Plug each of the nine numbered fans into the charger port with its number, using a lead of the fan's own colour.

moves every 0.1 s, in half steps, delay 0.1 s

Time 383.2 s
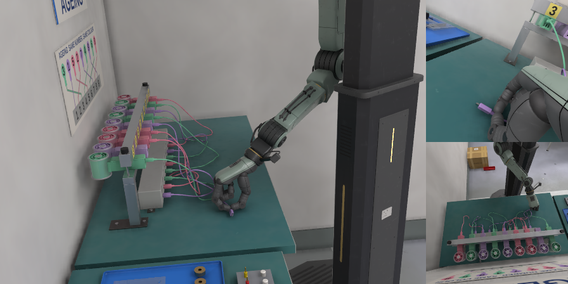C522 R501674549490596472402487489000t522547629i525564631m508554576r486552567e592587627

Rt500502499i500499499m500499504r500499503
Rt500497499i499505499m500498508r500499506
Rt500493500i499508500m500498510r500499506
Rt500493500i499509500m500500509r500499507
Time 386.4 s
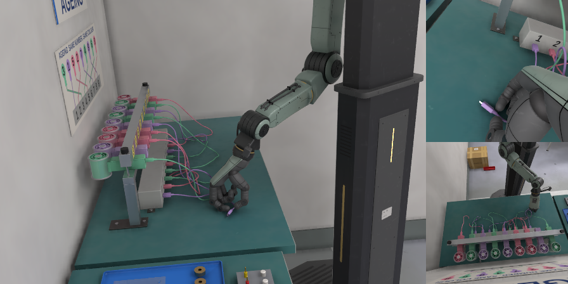C522 R504673548519594472407526525004t522540629i524573631m508552589r486548580e582587617

R502500499501502502500
R500500500
hold
Rt500502500i500499500
R500502500t500505500i500495500
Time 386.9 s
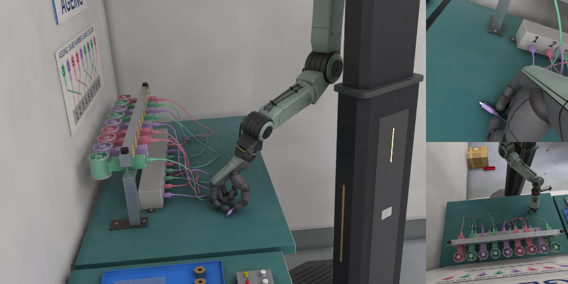C522 R504673548516595473407524527004t522540629i524573630m508552589r486548580e583587617

R500504500
Rt500504500i501495500
Rt500503500i501495500
Rt500503500i501495500
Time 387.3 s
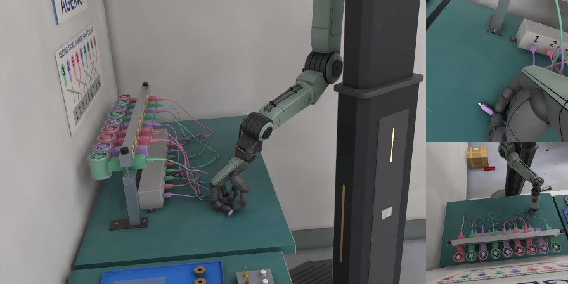C522 R504674548516595473407524526000t522545629i525568631m508552589r486548580e582587617

Rt500503500i500495500
Rt500504500
Rt500502498i500498498r500500499
R500494500t501504497i501496497m500500497r500500497
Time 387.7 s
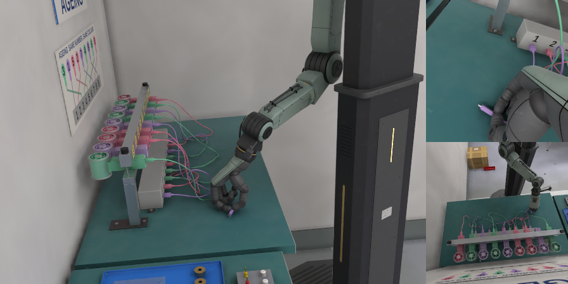C522 R504674548516595473407524526000t522547630i525565632m508552589r486548580e582587617

R500488500i501495496m500499496r500500496
R500484500t501507497i501493497
R500482500m500500496r500500496
R500482500t501508496i501492496m500500496
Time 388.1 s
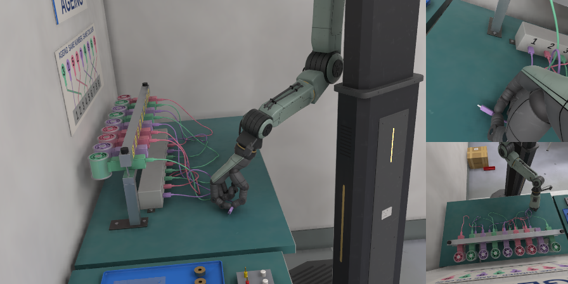C522 R504671548516595473407524526000t522546629i525565631m508552586r486548576e583587618

R500484500m500500496r500500497
Rt502509495i502491495m500500496r500501497
hold
R500500500m500500496r500501497
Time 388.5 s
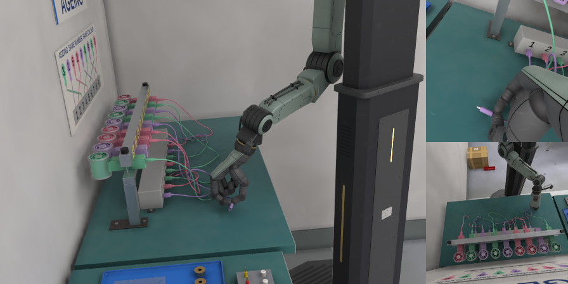C522 R504669548516595473407524526000t522546629i525564631m508552580r486549572e584587619

R500498500
R503498503498502501500m500501497r500501497
R513494516495512504500
R524488531494524507500
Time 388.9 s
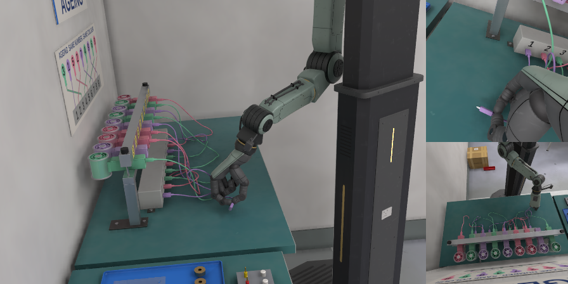C522 R504668549515595471407523528000t522546629i525564631m508553577r486550569e584587619

R535486548496532506500m500501499r500502499
R538486560498538505500
R534484575500546504500
R525478585502552504500
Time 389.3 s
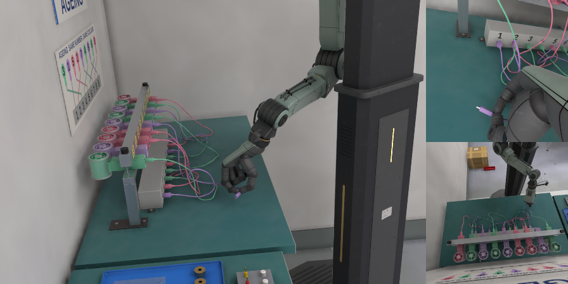C522 R511665560503594466416520551000t522546629i525564631m508554576r486552567e593587628

R509468588502554504500
R493460586502556506500
R480450576504558509500
R470446567507556512500
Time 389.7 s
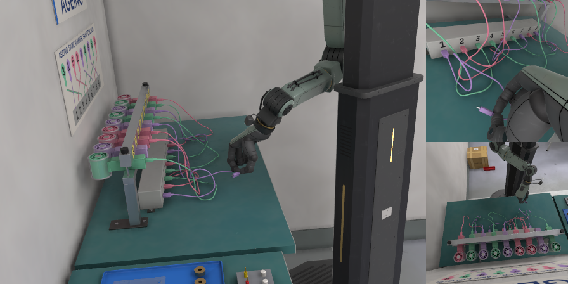C522 R511657579485594469443517580000t522546629i525564631m508554576r486552567e599586635

R461442556511556515500
R456444549513556516500
R452448542516554517500
R452456535517550515500
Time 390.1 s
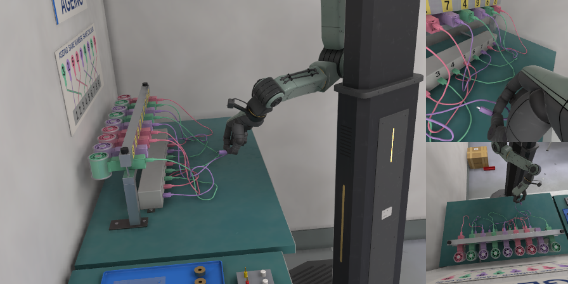C522 R501645592465592486479507598000t522546629i525564631m508554576r486552567e596587630

R456464529518544512500
R460472523517540510500
R467480518516532508500
R475486513513524505500
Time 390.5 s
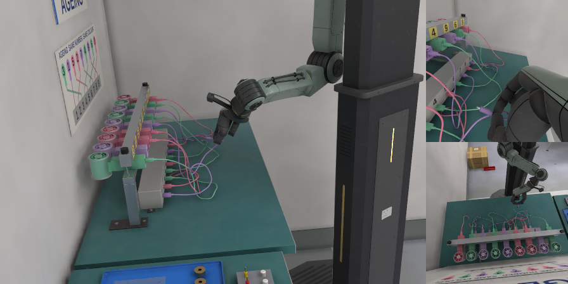C522 R492637599455589510511495599000t522546629i525564631m508554576r486552567e584587620

R486492508
R494496502
hold
hold
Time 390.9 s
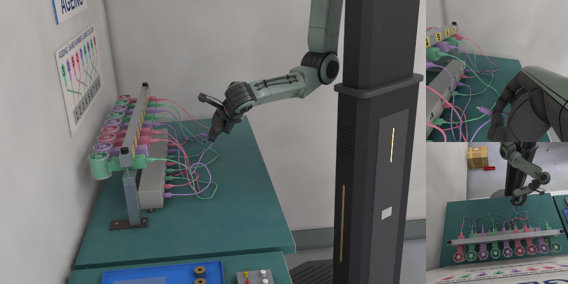C522 R489636601455588517519491598000t522546629i525564631m508554576r486552567e579587615

R499498503516498496500
R497498503530494489500
R497496503534492488500
R496496506533490490500
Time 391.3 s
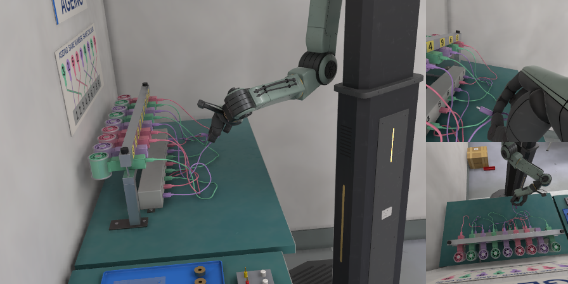C522 R489635602459587528515476596000t522546629i525564631m508554576r486552567e577586613

R497496508534488492500
R499496507534488492500
R498496505533490495500
R497498503533488495500
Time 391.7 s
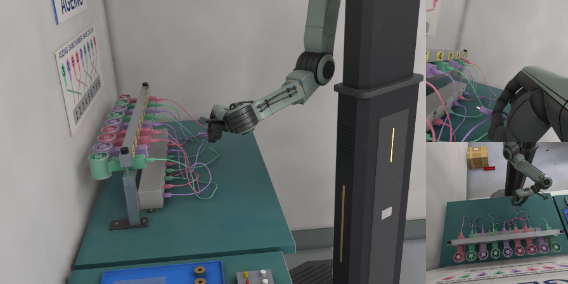C522 R489634604461579546505452587000t522546629i525564631m508554576r486552567e574586610

R498498505533488497500
R498498505530488498500
R499498503519492499500
hold
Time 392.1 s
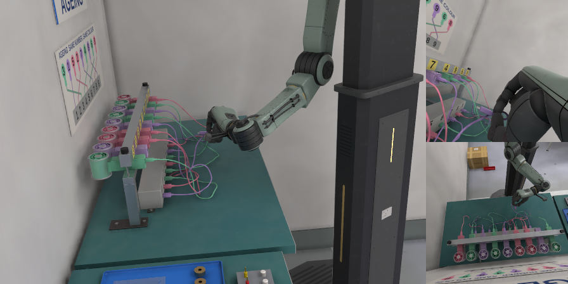C522 R488633605458568560497433574000t522546629i525564631m508554576r486552567e573585607

hold
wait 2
R515508489488494498500
R532518478476486495500
R545528468468478492500
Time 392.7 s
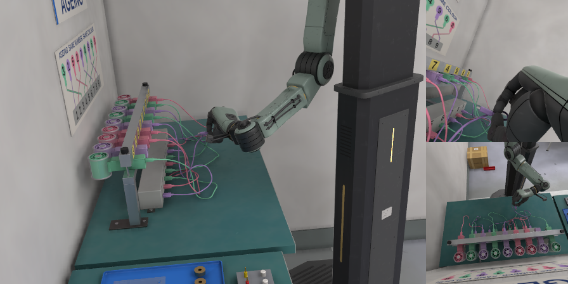C522 R489634604457570558495434575000t522546629i525564631m508554576r486552567e575586608

R552536459465472489500
R555548451465466484500
R553560445465462480500
R546566439471458477500
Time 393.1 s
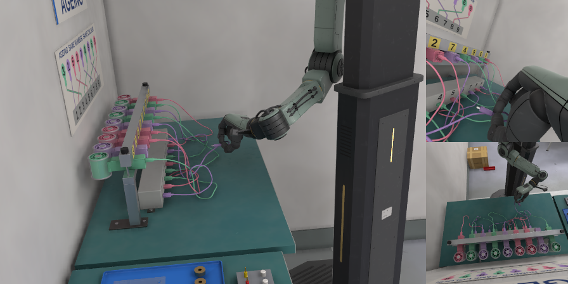C522 R500643594455584530473456586000t522546629i525564631m508554576r486552567e586587620

R540566435475456478500
R532564428481454480500
R523560421484452483500
R508554412488452488500
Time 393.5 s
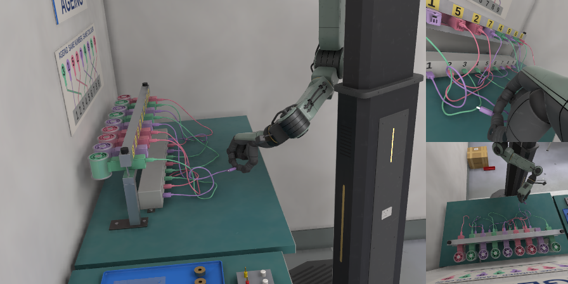C522 R509657579464593501441477577000t522546629i525564631m508554576r486552567e591587629

R492546410492456490500
R476538417494466492500
R466532430496474495500
R462524446497482497500
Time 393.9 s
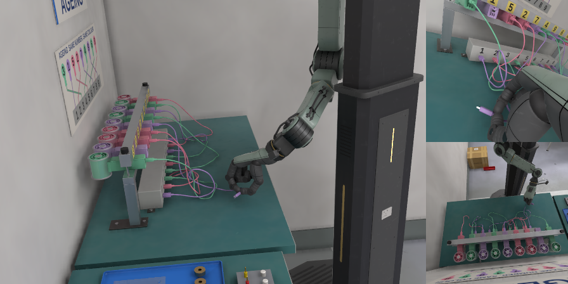C522 R509668560474596486419486556000t522546629i525564631m508554576r486552567e589588625

R465520463497488499500
R476518480
R490518491
R497512499
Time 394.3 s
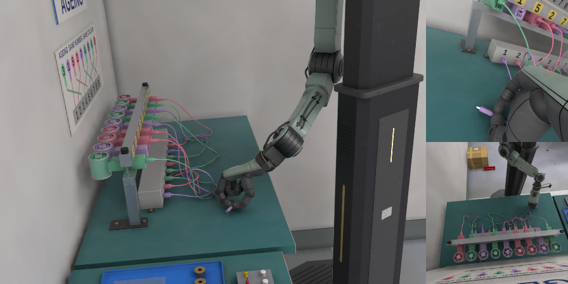C522 R502673550477596482413488549000t522546629i525564631m508554576r486552567e584587617

hold
hold
Rt501508496i501492495
Rt501503499i501496498
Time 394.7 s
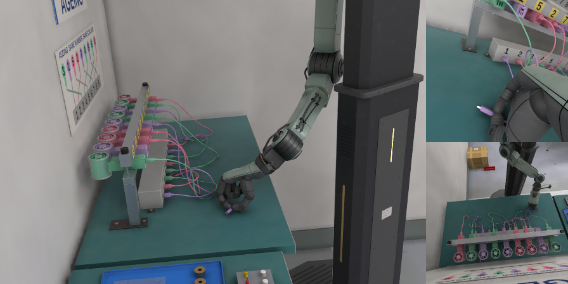C522 R502674550477596482413488549000t522546629i525564631m508554576r486552567e584587616

Rt500499500i501500500
Ri500501500
Rt500499500
Rt500499500i499502500
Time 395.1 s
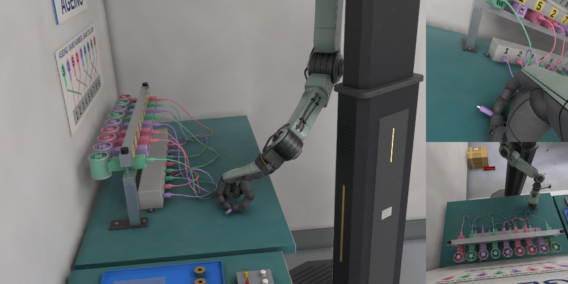C522 R502674550477596482413488549000t522545629i526564631m508554576r486552567e584587616

Rt500497500i500503500
Rt500493500i499507500m500499502r500499502
Ri499507500m500499507r500498506
Rt500497500m500499510
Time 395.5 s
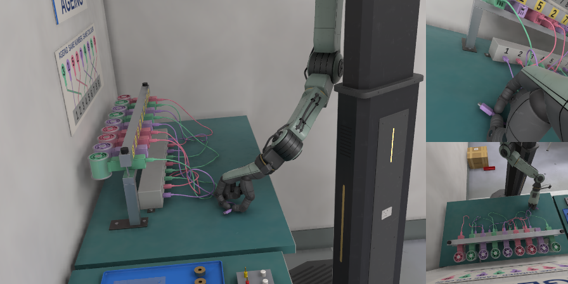C522 R502674550477596482413488549000t522542629i525568631m508554576r486552568e584587616

Rm500499509r500499506
Rm499500507r500499506
Rr500499506
Rr500499504
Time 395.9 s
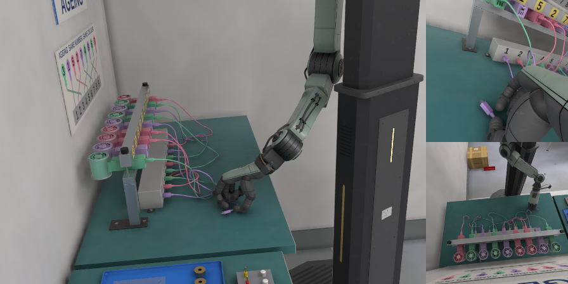C522 R502674550477596482413488549004t522539629i524573631m508552587r486550575e584587616

Rm500500501
Rm500500501
hold
hold
R499500498498506494500
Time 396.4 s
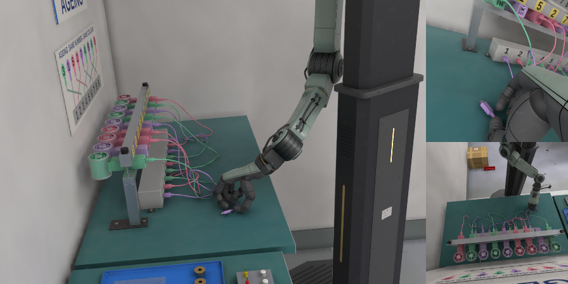C522 R502674550477596482413488549004t522539629i524573631m508552589r486549579e584587616

R501500497493514488500
R503500497489522483500
R503502497487526479500
R502500495487526479500
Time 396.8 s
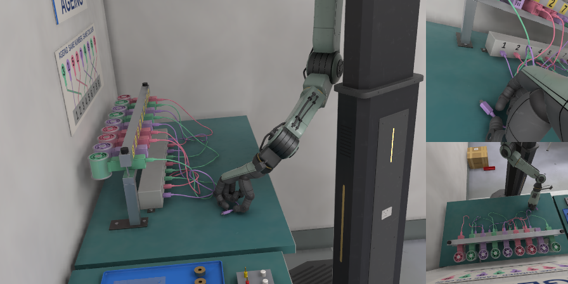C522 R503674550482596479418498557004t522539629i524573631m508552589r486549579e582587614

R500498496487526479500
R500498496488524481500
R501500497489520485500
R501500497493514488500
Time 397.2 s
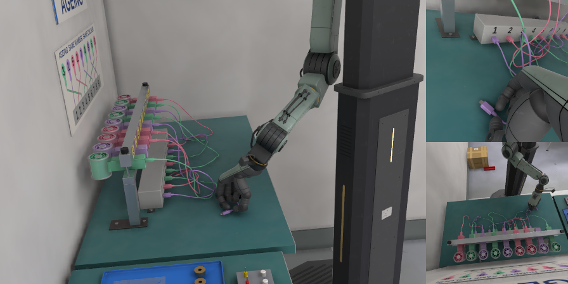C522 R503674548492596472432515571004t522539629i524573631m508552589r486549579e579587611

R499500498496508491500
R502502499498504494500i499500500
hold
hold
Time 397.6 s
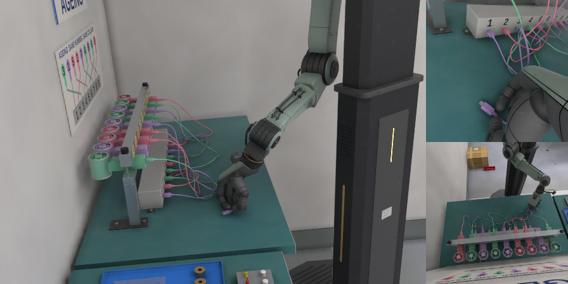C522 R503674548496595468439523576004t522539629i524573631m508552589r486549579e578586610

R503504501507510506500
R502506499512518512500i500499500
R499506498511516511500
R499506498509512507500
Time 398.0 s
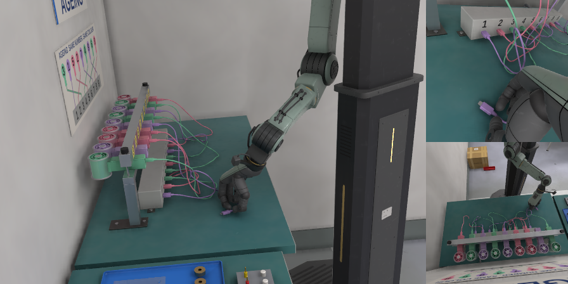C522 R503674548490596473443517581004t522539629i524573631m508552589r486549579e577586607

R498506501506508504500
R500504500i499501501
hold
Ri499502501
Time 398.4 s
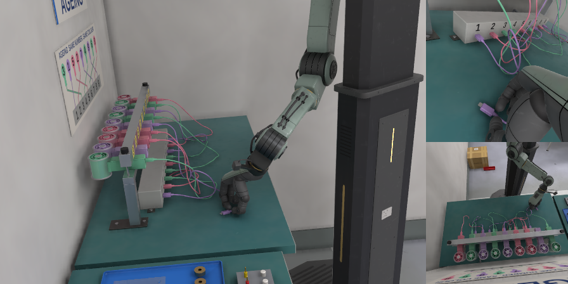C522 R503675548484596478448511585003t522539629i524571630m508552589r486549579e575585603

Rt500502500i500500501
Rt500505500i500496501
hold
Rt500505500i500496501
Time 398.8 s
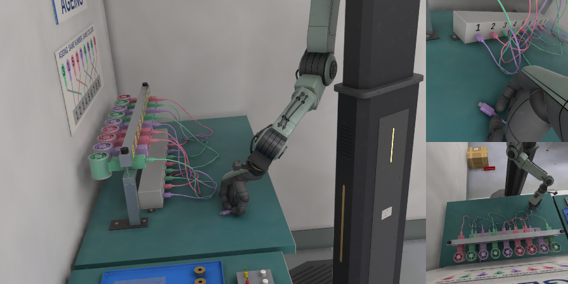C522 R503675548485596478448511585001t522541629i524571630m508552589r486549579e575585603

Rt500504499i500495500
hold
Rt500504500i501495500
Rt500499500i500499500
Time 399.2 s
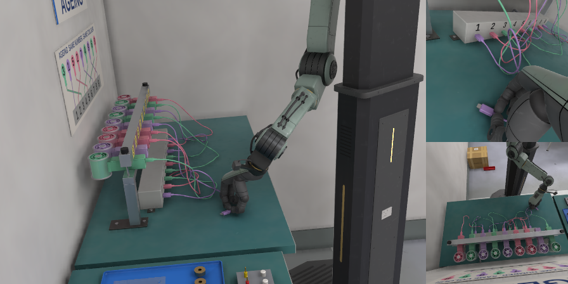C522 R503675548485596478448511585000t522546629i525565630m508552589r486549579e575585603

Rt501503498i501497498m500500499r500500499
Rt501505497i501495497m500500496r500500496
R499502498t501506497
R499496498i501494497m500500496r500500496
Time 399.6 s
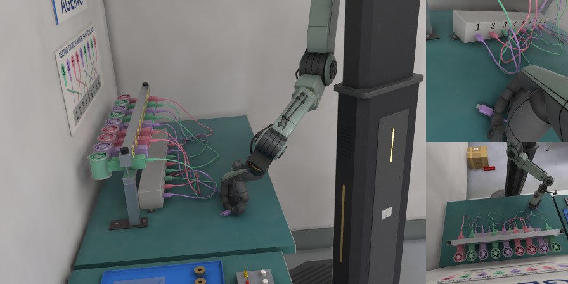C522 R503675548485596478448511585000t522546628i525565630m508552588r486549578e575585603

R499488498t501507497m500500496r500500497
R500484500i501493497r500500497
R501482502t500504498i500495498m500500496r500501497
R501480502i500496498m500500496r500501497
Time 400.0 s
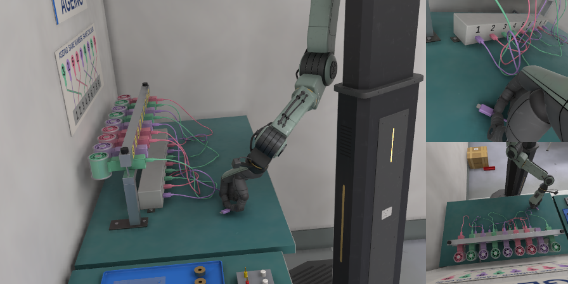C522 R503673548485596478448511585000t523547628i525565631m508552583r486549573e576585604

R500480500r500501497
Rm500501497r500501498
hold
hold
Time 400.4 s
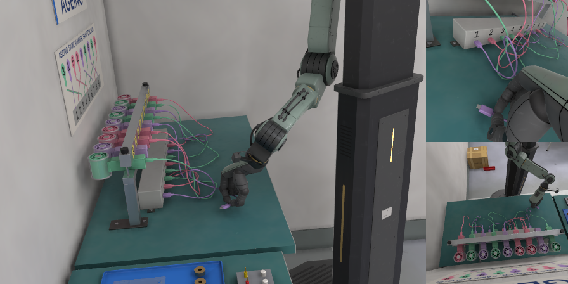C522 R503669548485596478448511585000t522547629i525565631m508553579r486550570e576585605

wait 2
R500498500
R503494507
R514486522502504495500
R523476538507510491500
